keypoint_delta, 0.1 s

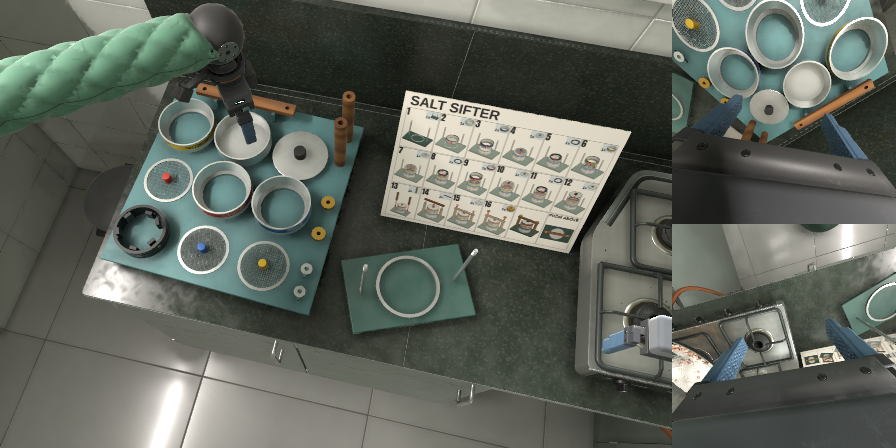R 465 783 108, 0 100 0, -97 0 24, 110. L -184 835 566, 0 100 0, -42 0 91, 110. Camera 1088, 0 93 38, 100 0 0

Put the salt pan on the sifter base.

R500500500 L500530501516500464481500535
